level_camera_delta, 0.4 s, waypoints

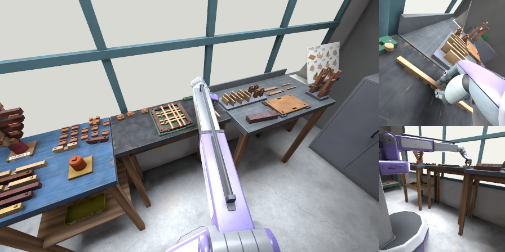R 149 648 898, 0 100 0, 92 0 38, 7, tips 15 36 121, 23 57 122, 6 58 123, -8 29 71, -17 30 62. Base. Camera 1487, 0 68 73, 100 0 0

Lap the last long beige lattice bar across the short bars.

R475461490500500500493t501512496i499495499m500494497r500499494l500501496 B500500500
